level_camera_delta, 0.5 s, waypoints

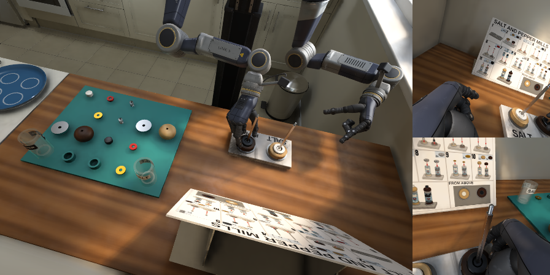R 174 557 393, 31 88 -36, -76 0 -65, 33, tips 15 14 125, 15 79 126, 7 44 73, -10 40 64, -21 39 58. L 458 512 429, -86 50 -10, -11 0 99, 72, tips 15 12 123, 15 -106 124, 6 -44 74, -10 -40 66, -22 -39 59. Base. Camera 1463, 6 82 57, 100 -7 0

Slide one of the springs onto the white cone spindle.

R486483503500500500501t500499500i500500500m500500501r500500502l500500501 L500500500500500500499t500500500i500500500m500500500r500500500l500500501 B500500500
